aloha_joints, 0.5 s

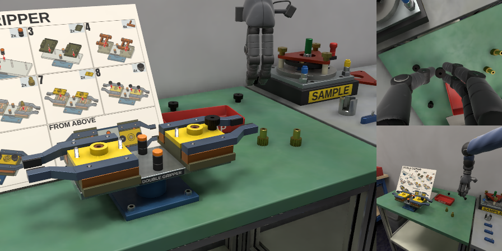R joints 130 38 -133 104 -69 26 10, 764 -301 96, -2 -1 -100, -75 66 1, 14, tips 0 -19 177, 15 16 178, -15 17 179. Torso joints 544. Camera 179 495 362, 66 -65 -38, -70 -71 0
[2.273, 0.662, -2.315, 1.813, -1.198, 0.461, 0.177, 0.09, 0.000, -0.019, 0.177, 0.015, 0.016, 0.178, -0.015, 0.017, 0.179, 0.544]

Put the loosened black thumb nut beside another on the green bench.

[2.159, 0.706, -2.277, 1.808, -1.194, 0.349, 0.192, 0.00, 0.000, -0.015, 0.176, 0.015, 0.014, 0.178, -0.015, 0.011, 0.177, 0.544]
